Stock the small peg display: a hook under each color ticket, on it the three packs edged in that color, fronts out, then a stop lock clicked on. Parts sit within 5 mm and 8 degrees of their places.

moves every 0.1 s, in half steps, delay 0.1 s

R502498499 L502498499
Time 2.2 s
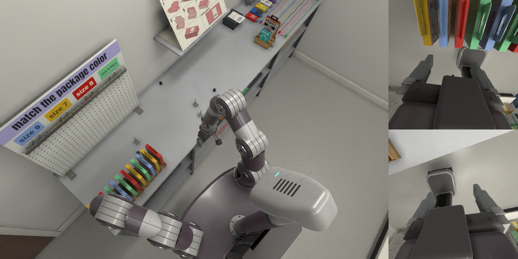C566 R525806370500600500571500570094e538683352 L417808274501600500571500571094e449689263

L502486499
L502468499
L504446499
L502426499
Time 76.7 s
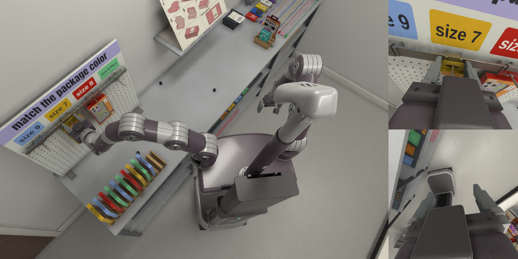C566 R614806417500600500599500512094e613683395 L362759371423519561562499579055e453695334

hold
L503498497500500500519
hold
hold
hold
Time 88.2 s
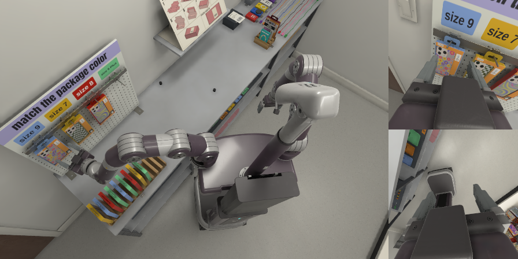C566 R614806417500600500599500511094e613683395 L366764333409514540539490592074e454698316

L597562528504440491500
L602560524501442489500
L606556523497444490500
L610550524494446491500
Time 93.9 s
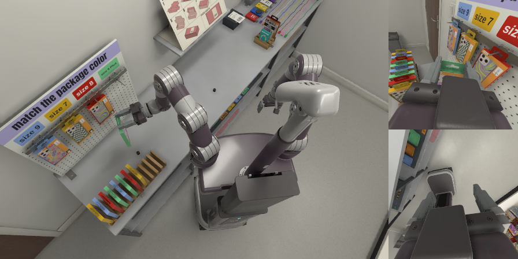C566 R614806417500600500599500512094e613683395 L417762374406518471471500596055e483685377

L525492601500574500500
L530490602500574500500
L534490603500574500500
L534490601500572500500
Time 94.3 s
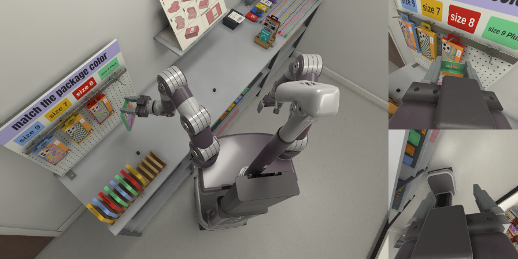C566 R614806417500600500599500512094e613683395 L422760397405518524524500597055e486682374

L528492596500568500500
L508496575498548499500
L488498549498526499500
L486500526
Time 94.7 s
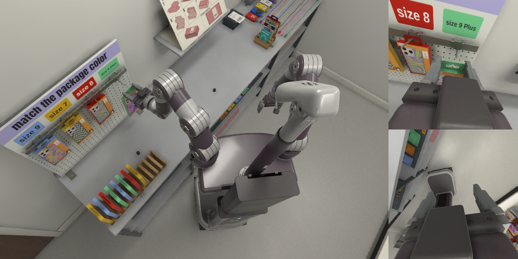C566 R614806417500600500599500512094e613683395 L425758415422518559560501580055e483680369

L492502510
L499500502
hold
hold
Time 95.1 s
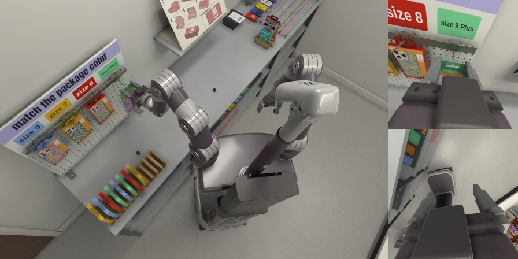C566 R614806417500600500599500512094e613683394 L423758418423519561563501578055e482681369

L501500498
hold
hold
hold
L491498505502500499500
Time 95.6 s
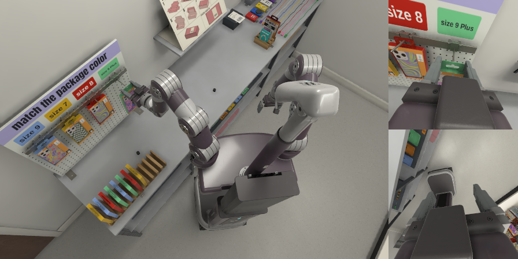C566 R614806417500600500599500512094e613683394 L423758418423519561563501578055e482681369

L479498514
L471498522502500499500
L466498528
L461496533
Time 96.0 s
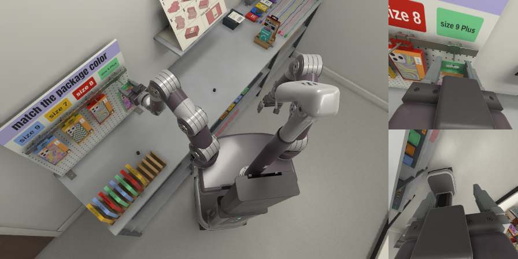C566 R614806417500600500599500512094e613683395 L418759421423518562563500578055e480682370

L461496533
L469500525500500500497
L483502513
L493502504
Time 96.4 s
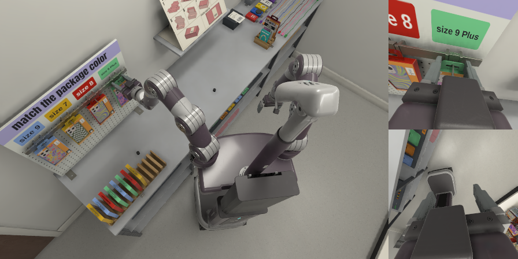C566 R614806417500600500599500512094e613683394 L410759429423518562563499578055e477685372

hold
L501502498499500498500
hold
hold
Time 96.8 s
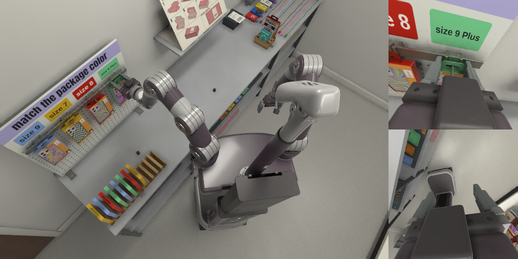C566 R614806417500600500599500512094e613683395 L409759429423518562563499578055e476686373

hold
L501502498500500500519
hold
hold
hold
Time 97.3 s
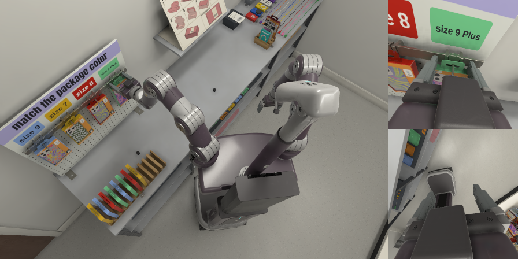C566 R614806417500600500599500512094e613683395 L409759429423518562563499578074e476686373

L510494491
L525492479
L545490461
L565490443500498500500
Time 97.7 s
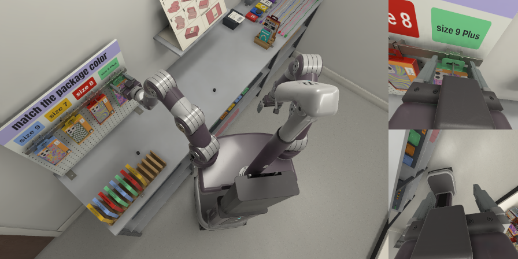C566 R614806417500600500599500512094e613683394 L411759427423518562563499578074e477685372

L567502426499488498500
L552526409499472496500
L530548398498458494500
L512562393498448494500
